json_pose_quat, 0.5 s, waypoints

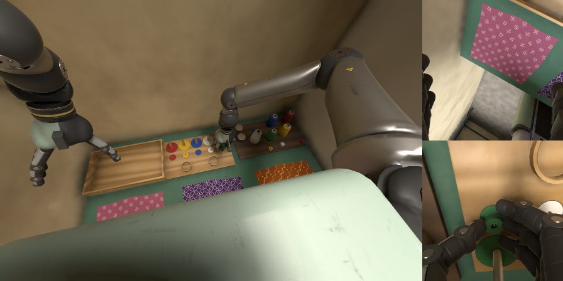R 447 -152 838, 1 0 -100, 0 100 0, 16, tips 0 -16 144, 23 12 145, 0 18 146, -23 13 145. L 314 288 1148, -31 29 -91, 25 -89 -37, 126, tips 0 76 145, 23 -74 147, 0 -74 147, -23 -74 147. Base. Head -12 60. Camera 118 -14 1495, 49 -10 -87, -21 -98 0
{"right": {"position": [0.447, -0.152, 0.838], "rotation": [0.003, -0.002, 1.000, 0.002], "gripper": 0.016, "thumb": [0.000, -0.016, 0.144], "index": [0.023, 0.012, 0.145], "middle": [0.000, 0.018, 0.146], "ring": [-0.023, 0.013, 0.145]}, "left": {"position": [0.314, 0.288, 1.148], "rotation": [0.173, -0.964, -0.152, 0.131], "gripper": 0.126, "thumb": [0.000, 0.076, 0.145], "index": [0.023, -0.074, 0.147], "middle": [0.000, -0.074, 0.147], "ring": [-0.023, -0.074, 0.147]}, "base": [0.000, 0.000, 0.000], "head": [-0.209, 1.046]}

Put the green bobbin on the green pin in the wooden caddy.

{"right": {"position": [0.447, -0.152, 0.831], "gripper": 0.001, "thumb": [0.000, -0.012, 0.142], "index": [0.023, 0.013, 0.145], "middle": [0.000, 0.010, 0.144]}}
